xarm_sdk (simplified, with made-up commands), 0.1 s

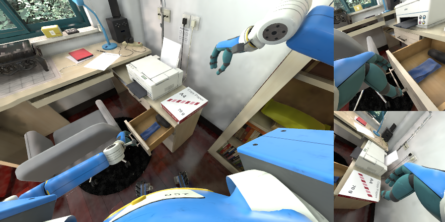R 501 -301 1037, 10 1 -100, 99 10 10, 25, tips 15 27 124, 21 66 125, 4 67 125. L 471 149 611, 22 -37 -90, -88 -47 -2, 74, tips 15 -2 124, 22 -91 125, 4 -92 125. Base. Head -12 52. Camera 126 -15 1288, 61 -13 -78, -20 -98 0
right.set_servo_cartesian([500.8, -301.4, 1036.5, 174.4, 0.0, 95.7])
right.set_gripper_position(220)
right.move_thumb(15.2, 26.8, 124.3)
right.move_index(21.0, 66.5, 125.1)
right.move_middle(4.0, 66.8, 125.4)
left.set_servo_cartesian([470.9, 148.8, 611.1, -178.7, -25.4, -62.5])
left.set_gripper_position(656)
left.move_thumb(15.0, -2.4, 124.5)
left.move_index(21.6, -91.5, 125.2)
left.move_middle(4.4, -91.5, 125.4)
base.move(0.0, 0.0, 0.0)
head.move(-11.6, 51.5)

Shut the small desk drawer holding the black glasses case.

right.set_servo_cartesian([501.2, -301.9, 1036.0, 174.4, 0.0, 95.7])
right.move_thumb(15.2, 26.9, 124.3)
right.move_index(21.0, 66.3, 125.1)
left.set_servo_cartesian([471.0, 148.0, 584.8, -178.7, -25.3, -62.4])
left.set_gripper_position(659)
left.move_thumb(15.1, -2.0, 123.9)
left.move_index(21.5, -90.8, 125.3)
head.move(-11.5, 51.5)
